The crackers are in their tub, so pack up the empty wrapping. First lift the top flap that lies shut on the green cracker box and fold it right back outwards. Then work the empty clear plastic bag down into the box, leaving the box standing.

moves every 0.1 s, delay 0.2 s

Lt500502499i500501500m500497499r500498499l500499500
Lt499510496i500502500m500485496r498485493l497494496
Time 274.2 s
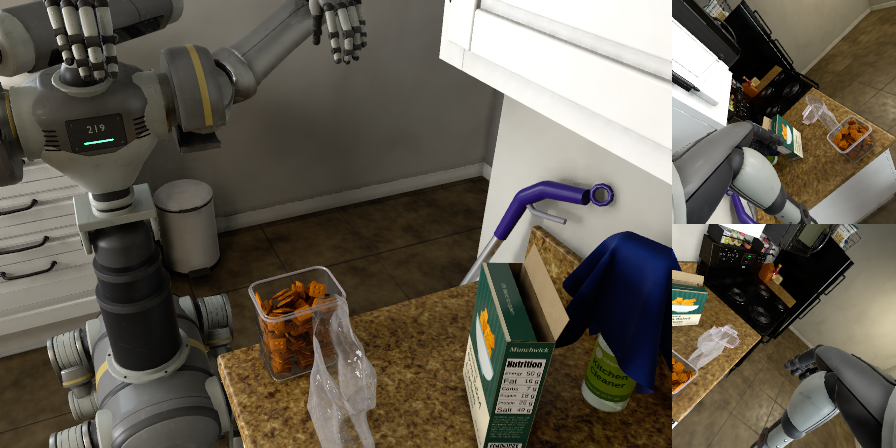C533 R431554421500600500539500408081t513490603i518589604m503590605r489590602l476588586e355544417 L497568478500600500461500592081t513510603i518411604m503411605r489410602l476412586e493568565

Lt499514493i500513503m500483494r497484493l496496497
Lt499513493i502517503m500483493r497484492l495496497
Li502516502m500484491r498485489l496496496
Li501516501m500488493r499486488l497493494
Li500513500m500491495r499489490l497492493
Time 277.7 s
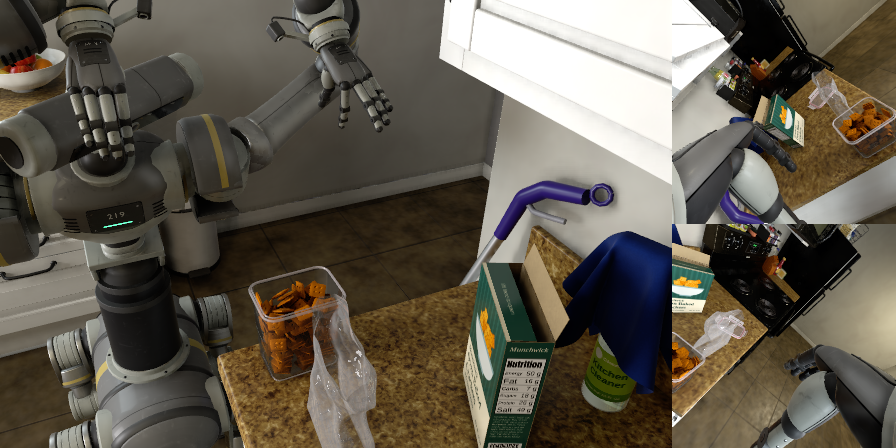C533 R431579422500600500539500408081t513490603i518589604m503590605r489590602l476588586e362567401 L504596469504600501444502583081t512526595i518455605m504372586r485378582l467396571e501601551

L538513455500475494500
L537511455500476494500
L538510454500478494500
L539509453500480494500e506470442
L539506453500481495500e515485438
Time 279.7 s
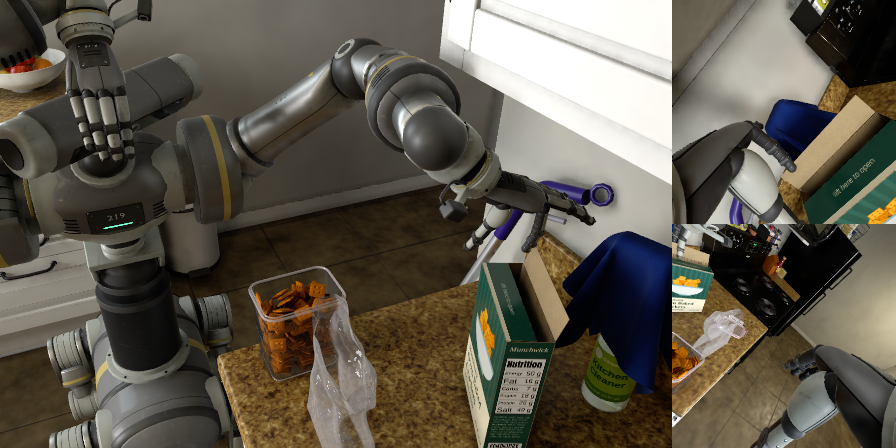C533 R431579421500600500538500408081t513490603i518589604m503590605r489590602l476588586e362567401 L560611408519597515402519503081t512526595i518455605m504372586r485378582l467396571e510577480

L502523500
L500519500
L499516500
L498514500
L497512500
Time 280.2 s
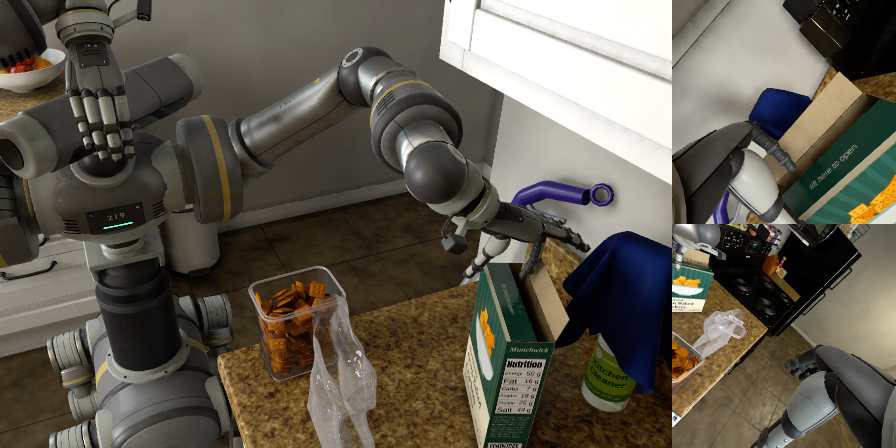C533 R431579422500600500538500408081t513490603i518589604m503590605r489590602l476588586e362567401 L561623408519597515402519501081t512526595i518455605m504372586r485378582l467396571e513581480

L498507500
hold
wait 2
Lt500497502i500504498
Lt501489506
Lt501485508i500503498
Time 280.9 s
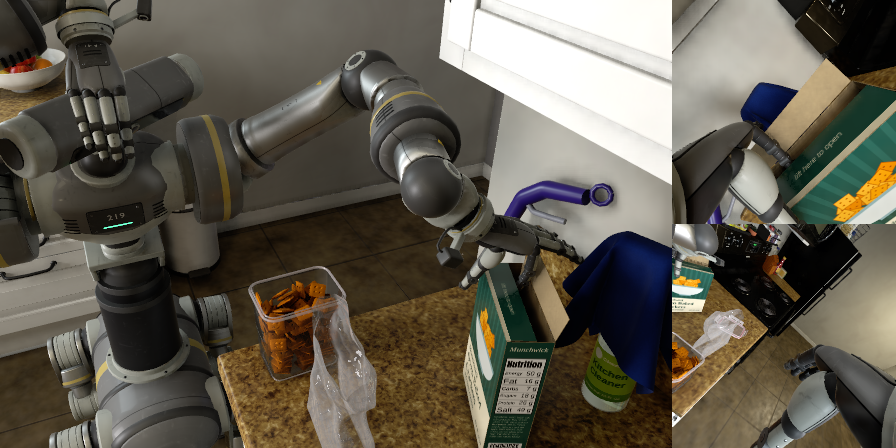C533 R431579421500600500539500408081t513490603i518589604m503590605r489590602l476588586e362567401 L560627408519597515402519501081t512526595i518455605m504372586r485378582l467396571e513582481

Li499503498
Li499503498
Li500503497
Li500503497
Li500503497
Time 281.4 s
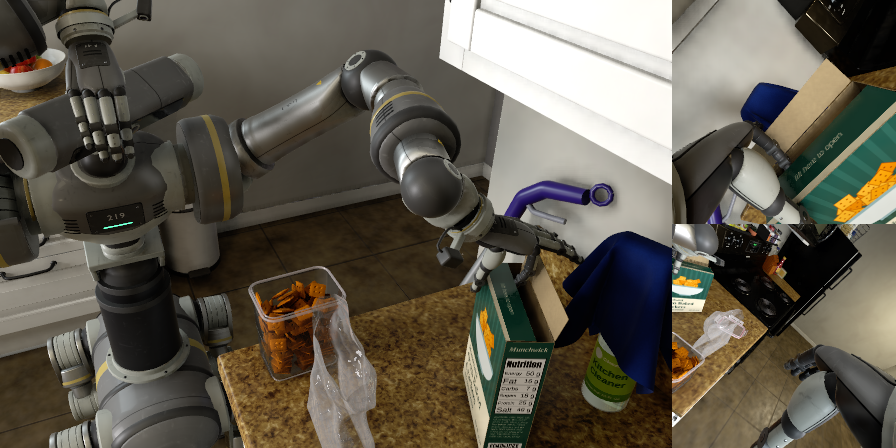C533 R431579421500600500539500408081t513490603i518589604m503590605r489590602l476588586e362567401 L560627408519597515402519501081t513511603i517461602m504372586r485378582l467396571e513582481

Li500503497
Li500502498
hold
hold
hold
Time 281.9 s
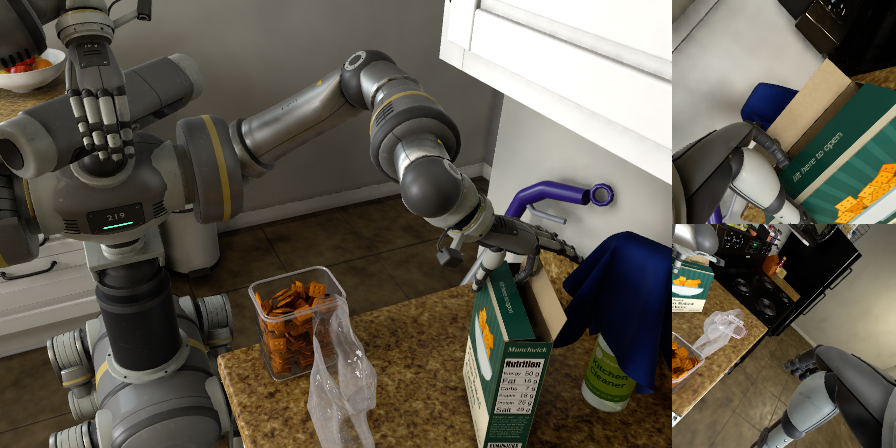C533 R431579421500600500538500408081t513490603i518589604m503590605r489590602l476588586e362567401 L560627408519597515402519501080t513511603i517465597m504372586r485378582l467396571e513582481

L499496501
L499492501499500499500
L497491501495502492500
L495492501491503484500
L494493502487505481500
L493493502484507481500
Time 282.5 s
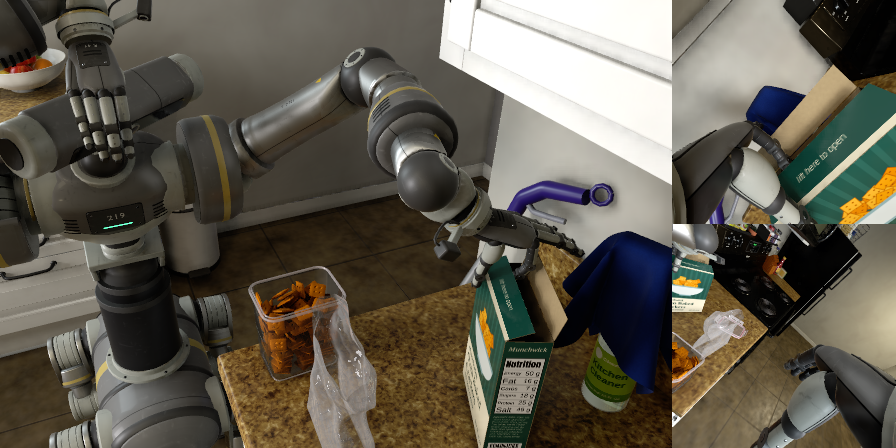C533 R431579421500600500539500408081t513490603i518589604m503590605r489590602l476588586e362567401 L560624409524596512403524502080t513510603i517465597m504372586r485378582l467396571e513581483

L493494502484508482500
L494496502485508482500
L495497501486509483500
L495498501487510483500
L495499502487512481500
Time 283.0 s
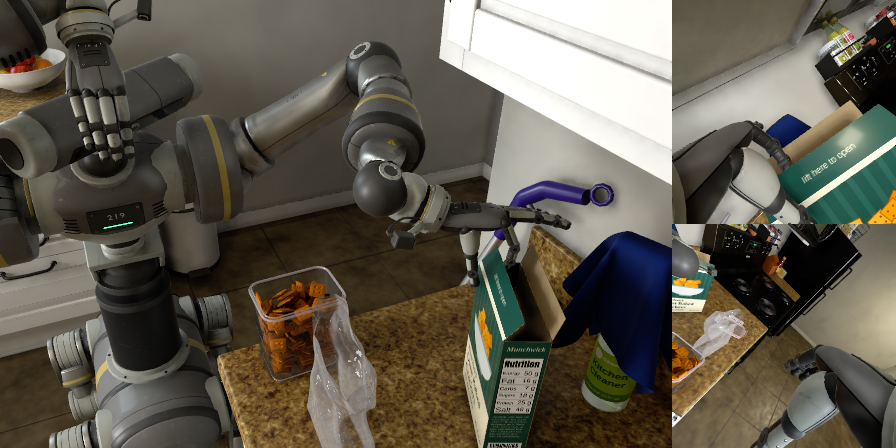C533 R431579421500600500539500408081t513490603i518589604m503590605r489590602l476588586e362567401 L557620409555581481417556502080t513510603i517465597m504372586r485378582l467396571e516584496

L494500502487515479500
L493500501487518476500
L492500501487520474500e510538525
L491501501488522473500e508541526
L491501501491523473500e504537524
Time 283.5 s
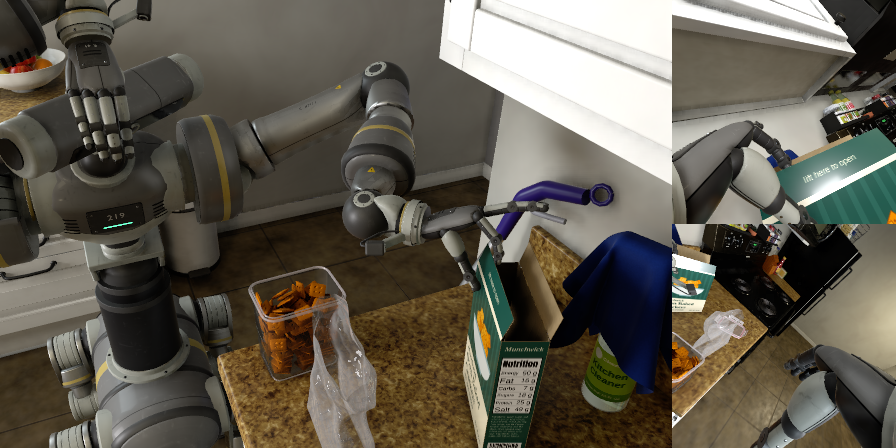C533 R431579421500600500539500408081t513490603i518589604m503590605r489590602l476588586e362567401 L554619408570548447444583502080t513511603i517465597m504372586r485378582l467396571e522597508

L491502501494522473500e501524517
L492505500496519474500e501513508
L493507499498512481500
L494508500500505488500
L496508500
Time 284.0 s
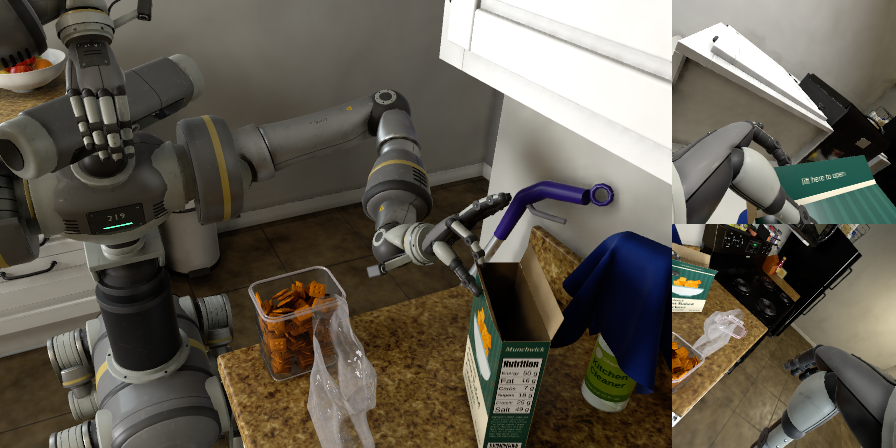C533 R431579421500600500539500408081t513490603i518589604m503590605r489590602l476588586e362566401 L549619408553503415494600500080t513510603i517465597m504372586r485378582l467396571e524613518

L497508500500500500500
L496506500500500505500
L495504500500500508500
L497502500
L499502500
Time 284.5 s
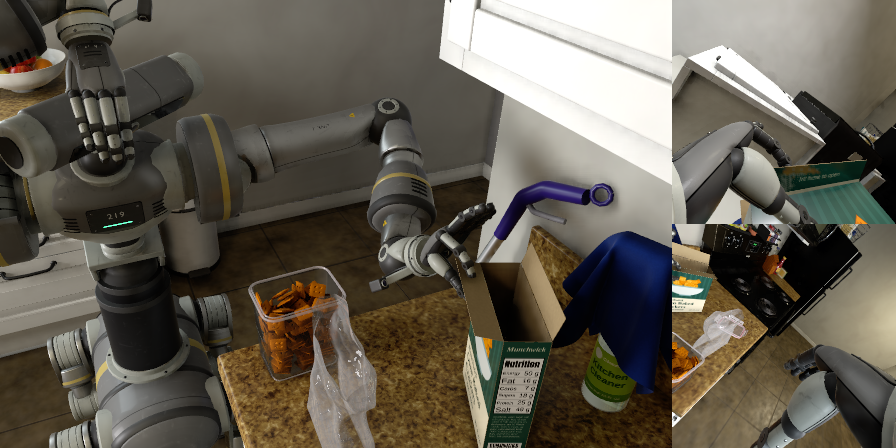C533 R431579421500600500538500408081t513490603i518589604m503590605r489590602l476588586e362567401 L546623408551501414498600500079t513510603i517465597m504372586r485378582l467396571e525616518

hold
Li499502499
L499498500500498502500t500491501i499482507m500518514r502521515l503507508
L495487499502491510500t500494501i501440503m499540520r504535520l509521517e499490499
L490475499505484518500t500499500i501446503m500535516r503525515l508517514e498482497
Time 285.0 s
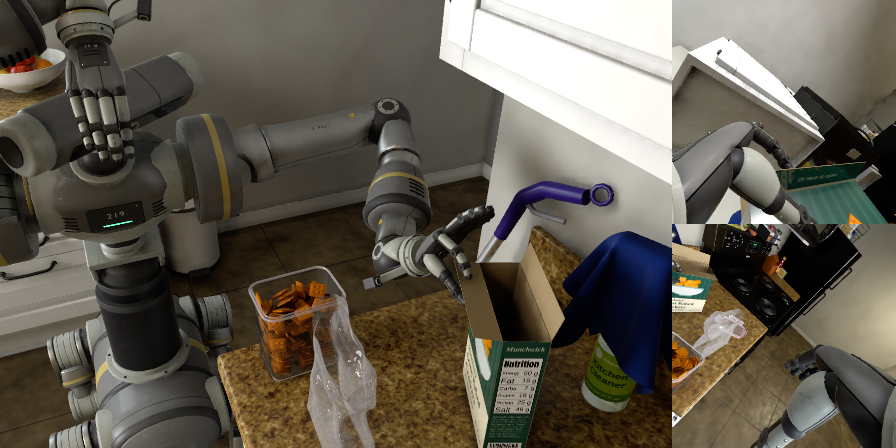C533 R431579421500600500539500408081t513490603i518589604m503590605r489590602l476588586e362567401 L545623408551503414494600500080t513510603i517464598m504372586r485378582l467396571e525617519

L486470500507481521500t502506499i503466497m500518506r502512506l505508506e497473490
L487473500507481522500i501494499m500505501r501503502e494458479
L486475496506481523500t500503499
L481476493505483524500i500502501
L473482485503486525500
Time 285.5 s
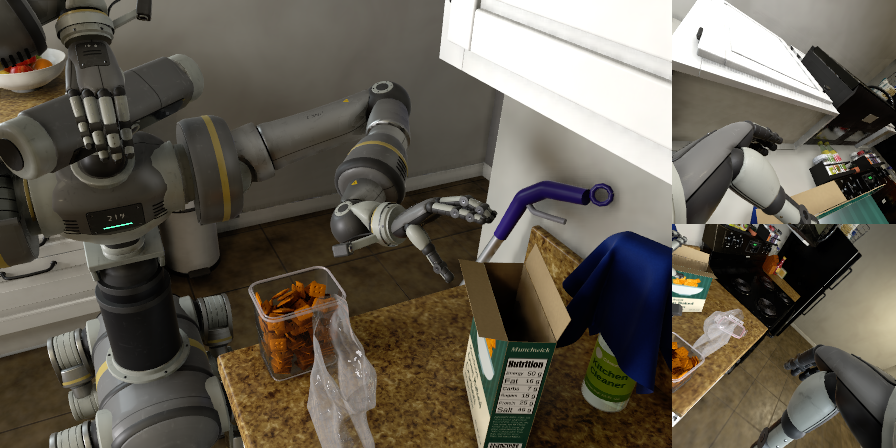C533 R431579421500600500538500408081t513490603i518589604m503590605r489590602l476588586e362567401 L541612408567529432463593503081t514509603i518408603m503409605r489409602l476413586e523604514

L468488477501488526500
L463496472501491528500
L460502470502492529500
L461508470505493529500
L463515470508493528500
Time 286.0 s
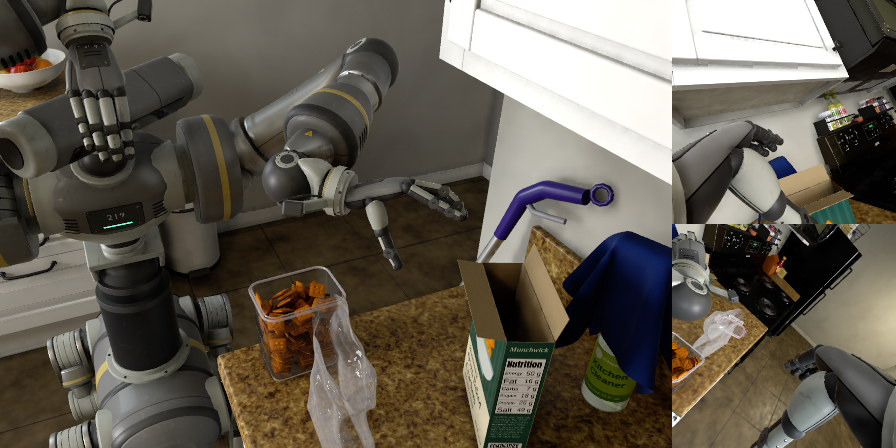C533 R431580421500600500538500408081t513490603i518589604m503590605r489590602l476588586e362567401 L525605400559564451425565494081t513510603i518410604m503410605r489410602l476412586e513580492

L466522472510493527500
L470525475510494525500
L482516486507497516500
L494505496
hold
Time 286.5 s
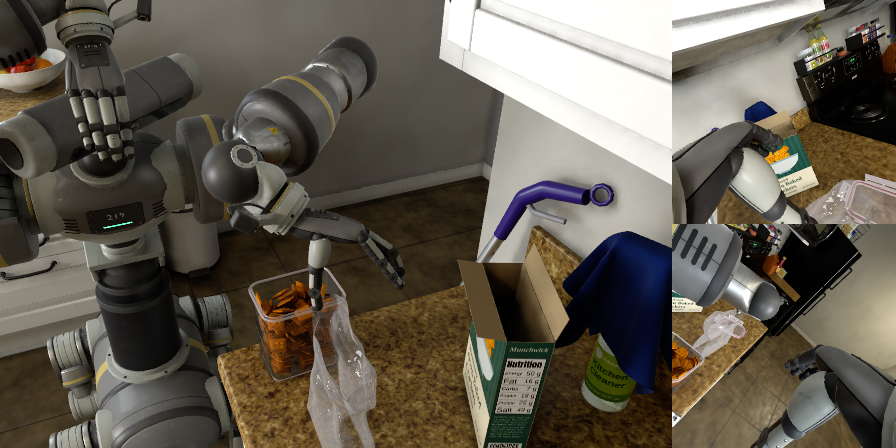C533 R431579421500600500538500408081t513490603i518589604m503590605r489590602l476588586e362567401 L504615385524592469403522488081t513510603i518410604m503410605r489410602l476412586e503574468

hold
hold
hold
L501500500
L502500500
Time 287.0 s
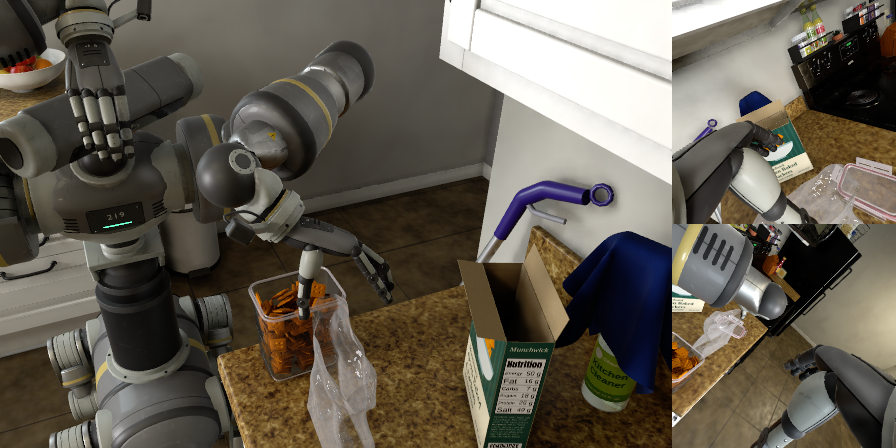C533 R431579421500600500538500408081t513490603i518589604m503590605r489590602l476588586e362567401 L502616384520594472402517488081t513510603i518410604m503410605r489410602l476412586e502574466

hold
hold
hold
hold
hold
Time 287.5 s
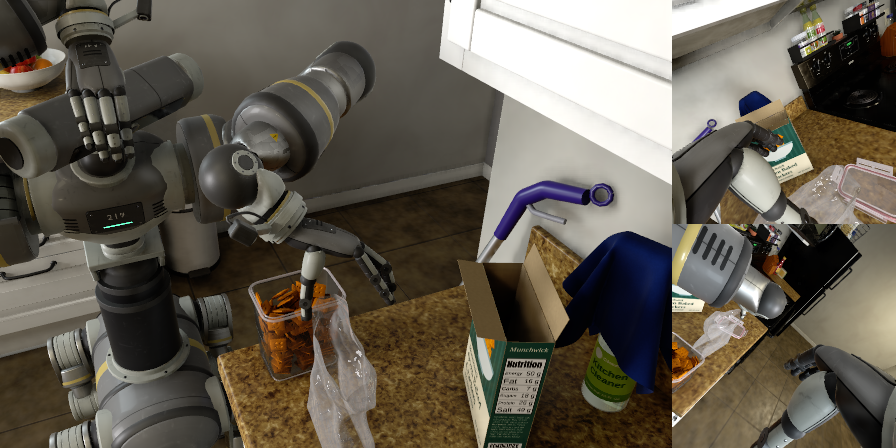C533 R431579421500600500539500408081t513490603i518589604m503590605r489590602l476588586e362567401 L503616384520594472402517488081t513510603i518410604m503410605r489410602l476412586e503575466

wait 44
L499517500502500500500
L499534500504499501500
L499540499505499501500e508518485
L499538499505499501500e511521487
L499536500505499501500e507517487
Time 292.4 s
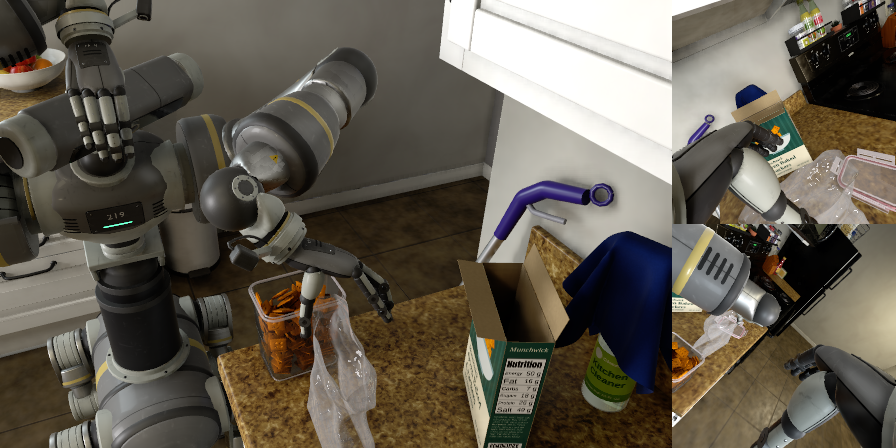C533 R431579421500600500539500408081t513490603i518589604m503590605r489590602l476588586e362567401 L502626384520595476402517488081t513510603i518410604m503410605r489410602l476412586e503576464

L499533500504500500500
L498532499504500500500
L499532499505499501500e502516485
L500532499505499501500e506522486
L500532499504499501500e506523487
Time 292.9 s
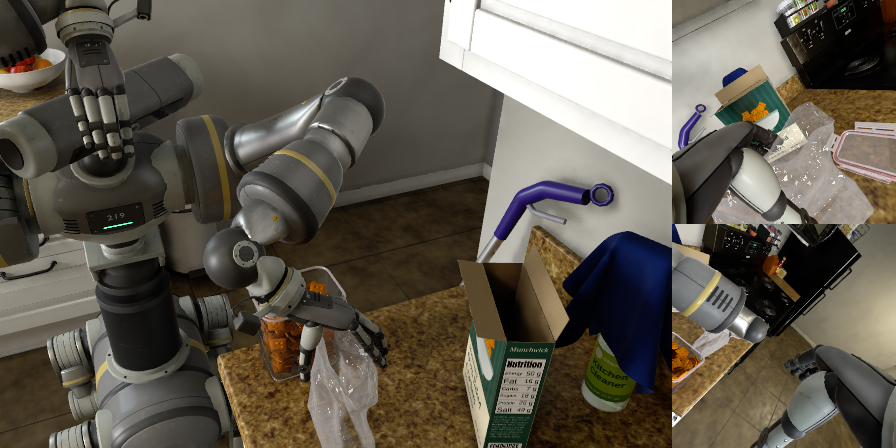C533 R431579422500600500539500408081t513490603i518589604m503590605r489590602l476588586e362567401 L502645384519597484402517489081t513510603i518410604m503410605r489410602l476412586e506585457

L499531499504499501500e505522488
L498529499504500500500e504521489
L498527499503500500500i500501500e504522490
L499524499e504521492
L499523500502499500500e503519493
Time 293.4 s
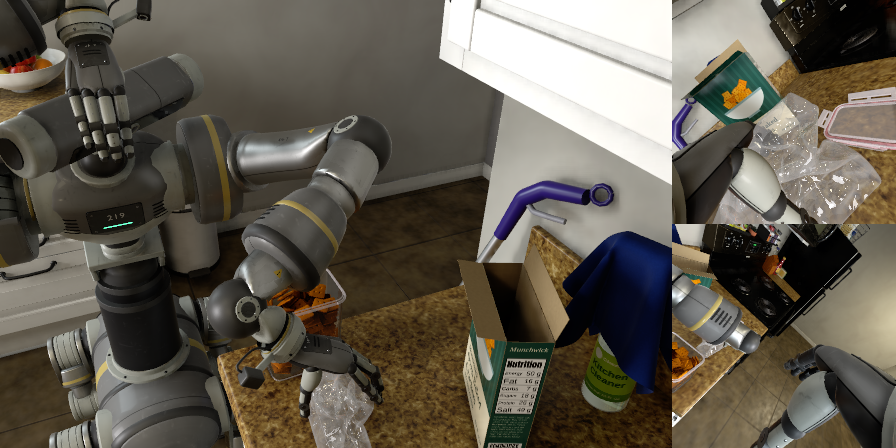C533 R431579421500600500539500408081t513490603i518589604m503590605r489590602l476588586e362567401 L501663384518598493402517489081t513510603i518410604m503410605r489410602l476412585e509599448

L498521500e502518493
L499513499
L500506500
Lt500499500
Lt500498500
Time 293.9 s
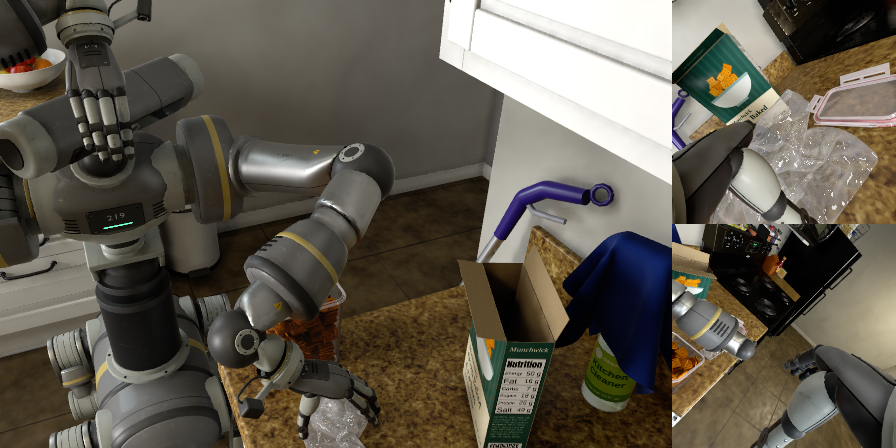C533 R431580421500600500538500408081t513490603i518589604m503590605r489590602l476588586e362567401 L501671384518598495402518488081t513510603i518411604m503410605r489410602l476412585e510606446

Lt500499501
L500500499t500501500
hold
Lt500501500
hold
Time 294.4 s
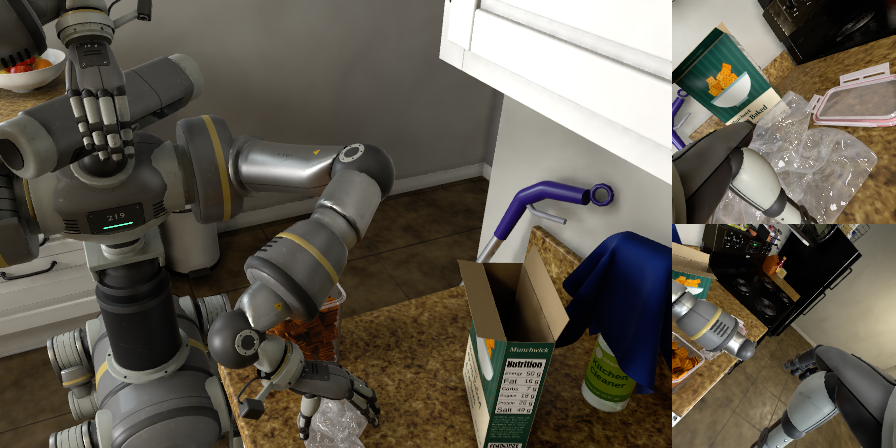C533 R431579421500600500538500408081t513490603i518589604m503590605r489590602l476588586e362567401 L501671383518598495402518488081t513510603i518411604m503410605r489410602l476412585e510606446

hold
hold
L500500499t500499500i500503501m500501500r500501500l500501500
L500500497t500496501i500509501m500505500r500504500l500503502e501505499
L499500496t500493501i500512501m500508500r500507500l500505503e502508499
L499501497t500491501i500512501m500510500r500509500l500507504e502507499
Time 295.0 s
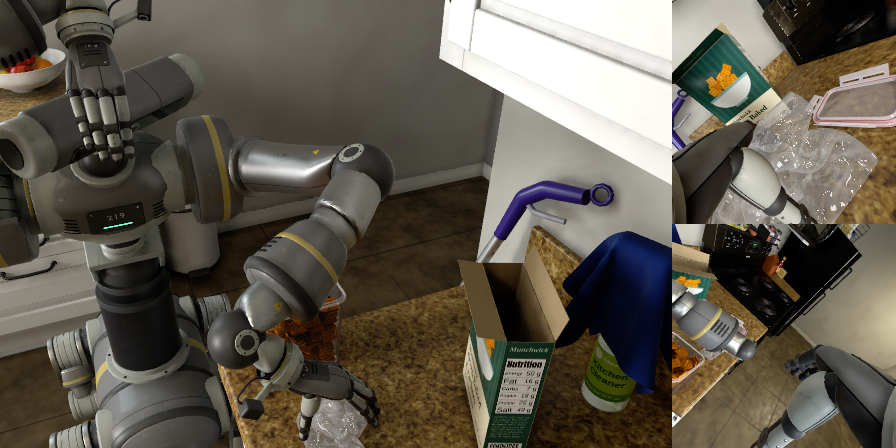C533 R431579421500600500538500408081t513490603i518589604m503590605r489590602l476588586e362567401 L501671383518598495402518488081t513510603i518413604m503411605r490411602l476413586e510606446

L500500497t500489500i500511500m500510500r500510500l501508504e501506499
L500500497t500489500i500512500m500511500r500511500l501508503e501505499
L500500498t500488500i500512500m500511500r500511500l500509502e500503499
Lt500488500i500512500m500511500r500511500l500510501
Lt500487500i500512500m500511500r500511500l500510500
